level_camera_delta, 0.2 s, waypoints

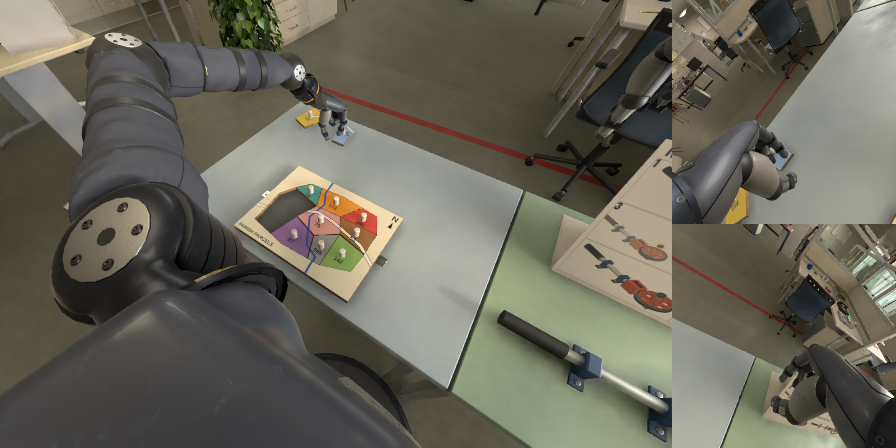R 389 225 332, 0 100 0, 71 0 70, 12, tips 15 28 124, 16 66 126, 6 43 74, -10 40 66, -21 39 60. L -8 486 660, -1 100 0, -84 -1 -54, 12, tips 15 -27 124, 15 -66 126, 6 -43 74, -10 -40 66, -21 -39 60. Base. Head 45 55. Camera 556, 0 82 57, 100 0 0

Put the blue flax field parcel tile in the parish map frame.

R500499500500500500501t500499500i500500500m501500500r500500500l501500500 L507499515501468500499t500500500i500500500m500501500r500500500l500500500
